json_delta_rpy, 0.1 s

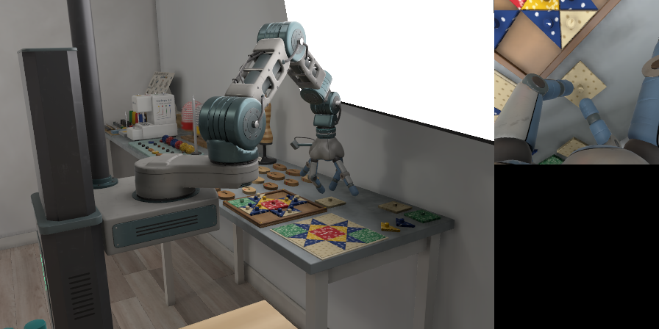R 596 71 57, 4 0 -100, 100 0 4, 19, tips 0 -19 157, 124 0 138, 0 19 157, -124 0 138. Base. Camera -245 -963 465, 46 85 -24, 87 -48 -3

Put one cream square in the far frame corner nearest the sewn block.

{"arm": {"position": {"x": 0.0, "y": -0.1, "z": -4.0}, "grip": 0.24}}
